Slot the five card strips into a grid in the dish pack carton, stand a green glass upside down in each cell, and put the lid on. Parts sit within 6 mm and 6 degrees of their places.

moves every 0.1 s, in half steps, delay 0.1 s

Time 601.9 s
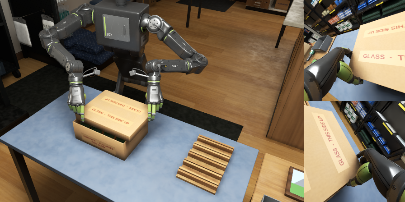C537 R430707499507600502513501401056t510497624i514592626m507544570r490541562l479540556e375650586 L506707505493600498488501599082t514501624i521402625m506408625r490459564l479461558e571674577

Rt508513501i501492500m499500500r499500500 Lt502488501i503508502m500505500r500500497l501500498
Rt508520501i501485500m500500497r500500498l500500498 Lt501493501i503506501m500502500l501499497
R500496503503500500500i501484500r500500497 L492498503503500503500t500497500i502505501m500499500r500500497
R493492496507498501500t508512502i501490501m500500497l500500498 L482500499506500503500t500499500i502504501r500499497l500500498
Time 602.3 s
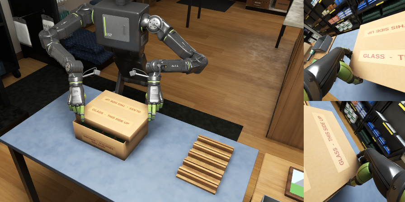C537 R430707499507600502513501401052t511500624i514591625m506544569r490541562l479540556e375650586 L506707505493600498487501599078t514499625i522401625m506411625r490459561l479460555e571674577

R483490489509498503500t508508502i501494501m500500497r500500497l500501498 L472502495510500504500m500498500r500499498l500500499
R477492486510498504500t508505501i501497500m500500497l501501498 L466504492511500505500t501499500i502503501m500498500r499500500
R483498492509498503500t507504501i500498500m500501498r500501498l500501498 L472508495510502504500t501500500r500500502l500500501
R493508502i500499500 L482516502r500500503l500500502
